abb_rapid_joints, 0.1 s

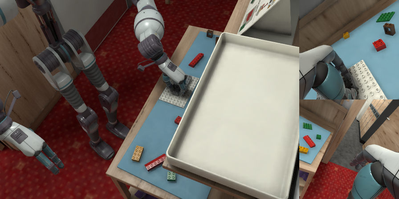R joints -32 66 31 136 49 -63 34, 428 -436 248, 1 1 -100, 100 1 1, 119, tips 21 -14 152, 30 130 154, 6 130 155. L joints 18 38 -40 118 3 -78 60, 539 170 41, 3 0 -100, -98 -17 -3, 13, tips 22 -36 153, 23 -82 154, 9 -56 78. Torso joints 567. Base. Camera 1048 -470 1096, -44 40 -80, 78 62 -12
T_ROB_R: MoveAbsJ [-32.4,65.9,30.5,135.7,49.4,-63.2,34.0], vmax, fine, tool0;
T_ROB_R: g_MoveTo 119.0;
T_ROB_R: Set_thumb [21.3,-13.5,151.9];
T_ROB_R: Set_index [29.9,129.6,153.6];
T_ROB_R: Set_middle [5.8,130.3,154.5];
T_ROB_L: MoveAbsJ [18.2,37.9,-40.3,118.3,3.1,-78.0,59.7], vmax, fine, tool0;
T_ROB_L: g_MoveTo 12.7;
T_ROB_L: Set_thumb [21.9,-36.1,152.5];
T_ROB_L: Set_index [23.5,-82.1,154.2];
T_ROB_L: Set_middle [8.7,-56.4,78.4];
Set_torso [567.1];
Set_base [0.0,0.0,0.0];

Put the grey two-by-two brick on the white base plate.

T_ROB_R: Set_thumb [21.3,-13.4,152.0];
T_ROB_R: Set_index [30.0,129.5,153.6];
T_ROB_L: MoveAbsJ [18.2,37.8,-40.3,118.4,3.1,-78.2,59.6], vmax, fine, tool0;
T_ROB_L: g_MoveTo 0.0;
T_ROB_L: Set_thumb [21.9,-40.6,151.5];
T_ROB_L: Set_index [24.0,-77.1,153.2];
T_ROB_L: Set_middle [8.7,-56.4,78.3];
Set_base [-0.1,0.0,0.0];
